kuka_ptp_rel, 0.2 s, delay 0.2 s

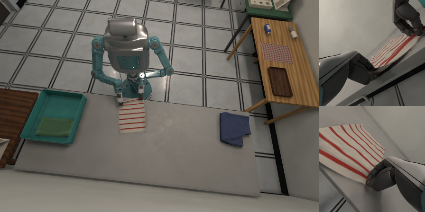R joints 31 19 -47 113 2 -90 50, 466 -90 816, -1 0 -100, 100 0 -1, 1, tips 16 39 123, 21 55 124, 4 55 125. L joints 32 34 -80 121 -39 -83 86, 428 97 818, 52 0 -85, -85 -1 -52, 0, tips 16 -42 122, 20 -56 125, 4 -57 125. Torso joints 290. Base. Camera 1087 160 2195, -38 8 -92, 6 100 6

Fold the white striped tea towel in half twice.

R: GRIP(0.2)
L: PTP_REL {A1 0.01, A2 0.08, A3 0.03, A4 -0.03, A5 0.10, A6 0.30, A7 0.03}
